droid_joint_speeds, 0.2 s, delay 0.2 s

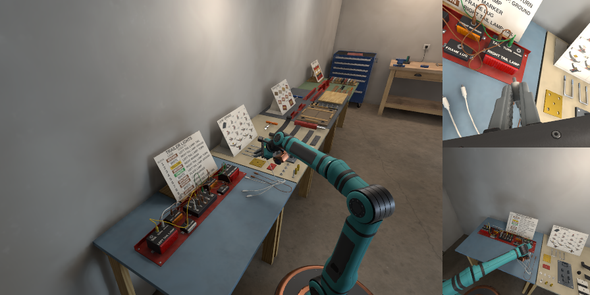R joints 71 -10 106 31 43 90, 340 -586 1062, 54 -51 -67, -11 -83 54, 11. Base. Camera 584 721 1859, -2 -87 -49, -100 4 -1

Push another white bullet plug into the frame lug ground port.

[-0.15, -0.06, -0.33, -0.67, -0.01, -0.24, 1.00, 0.000, 0.000, 0.00]
